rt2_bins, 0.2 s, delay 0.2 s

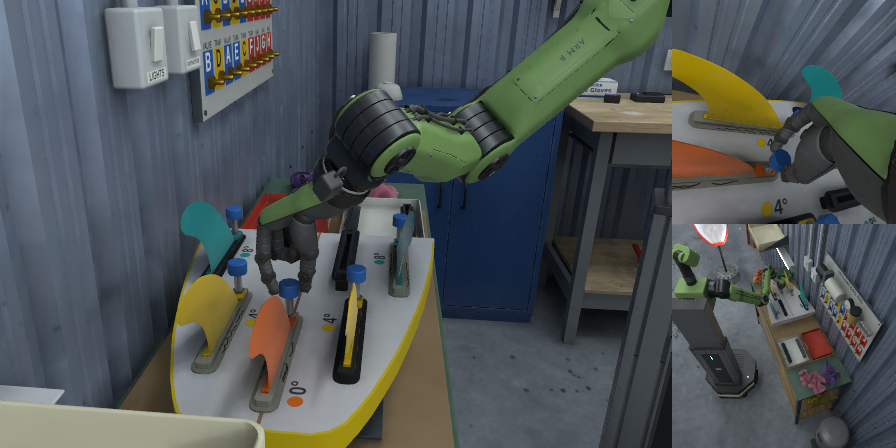R 465 -527 159, 0 0 -100, -16 -99 0, 2, tips 2 36 124, 28 60 126, 7 44 70, -10 42 62. Base. Camera 1016 -198 485, -84 -41 -36, -44 90 1

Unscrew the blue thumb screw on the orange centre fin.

0 128 128 128 128 128 128 227 132 124 128 125 132 128 128 128 128 128 128 128 128 128 128
